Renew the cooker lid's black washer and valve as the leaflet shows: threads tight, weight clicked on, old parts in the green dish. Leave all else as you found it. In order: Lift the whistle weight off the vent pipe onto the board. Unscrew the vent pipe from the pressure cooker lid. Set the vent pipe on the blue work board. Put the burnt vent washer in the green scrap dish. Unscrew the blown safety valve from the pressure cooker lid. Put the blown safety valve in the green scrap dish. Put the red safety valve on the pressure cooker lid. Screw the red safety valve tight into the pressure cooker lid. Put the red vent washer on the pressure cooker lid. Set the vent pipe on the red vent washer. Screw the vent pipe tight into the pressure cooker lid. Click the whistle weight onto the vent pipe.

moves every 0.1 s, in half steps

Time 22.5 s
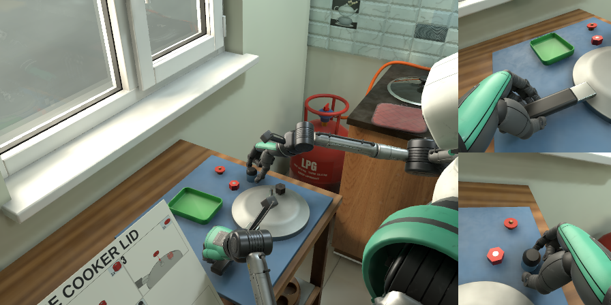C534 R513696511461591488462496592025t515519624i515574625m506544572r490541563l478540557e625671489 L496695432520591536583504444026t515475624i521434625m504434625r488434622l472435609e526681322

R501438493497510495500t500496500i500504500r500500502
R502430483494524485500r500500502
R504424461492538477500l500500501
R509422441490552469500
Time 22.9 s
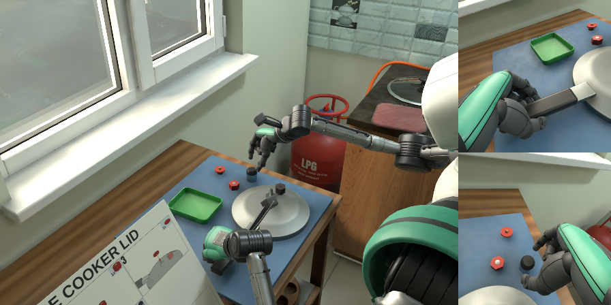C534 R514682508467594490477502597030t515516624i515578625m506543574r490541565l478540558e616667489 L496695432520591536583504444026t515475624i521434625m504434625r487434622l472435609e526681322

R511442432493550470500
R510468440496538477500l501499501e433462491
R506488444499526485500e464432522
R508494448499522487500e480384550
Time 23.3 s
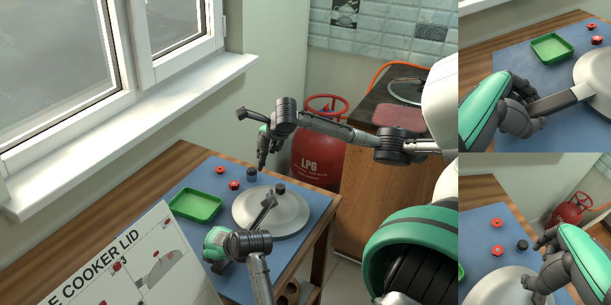C534 R516674495480598495506507600030t515515624i515578625m506543574r490541566l479539560e602658488 L496695432520591536583504444026t515475624i521434625m504434625r488434622l472435609e526681322

R513498452499526485500e477364545
R519502439497536479500e459352518
R522502420498544476500e437352484
R521506422501544477500e434380463
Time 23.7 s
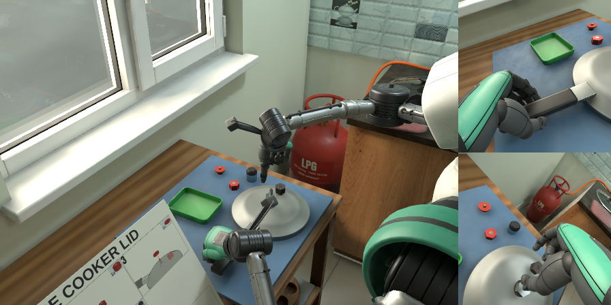C534 R520674482491600498530505595030t515515624i515578625m506543574r490541566l479539560e593629492 L496695432520591536583504445026t515475624i521434625m504434625r488434622l472435609e526681322

R516518441501538481500e445428457
R510520465500526488500e464466467
hold
hold
